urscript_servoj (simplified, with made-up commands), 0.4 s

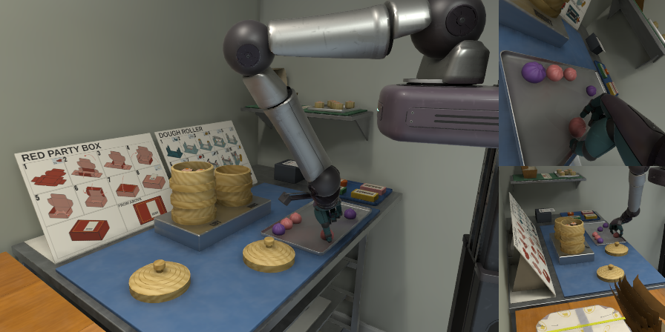R joints -17 97 -20 113 57 -27 33, 266 -187 35, -23 -16 -96, 31 -95 8, 28, tips 15 17 124, 15 77 125, 6 44 74, -10 40 66, -21 39 60. Torso joints 921. Base. Camera 145 738 471, 35 -90 -26, -93 -36 1
servoj([-0.2896, 1.6855, -0.3417, 1.9644, 0.9909, -0.4734, 0.5794])
rq_move(180)
set_thumb([0.015, 0.017, 0.124])
set_index([0.015, 0.077, 0.125])
set_middle([0.006, 0.044, 0.074])
set_ring([-0.010, 0.040, 0.066])
set_little([-0.021, 0.039, 0.060])
set_torso([0.921])
set_base([0.000, 0.000, 0.0000])

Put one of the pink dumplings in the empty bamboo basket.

servoj([-0.2891, 1.6856, -0.3455, 1.9597, 0.9912, -0.4678, 0.5762])
set_thumb([0.015, 0.018, 0.124])
set_ring([-0.010, 0.040, 0.065])
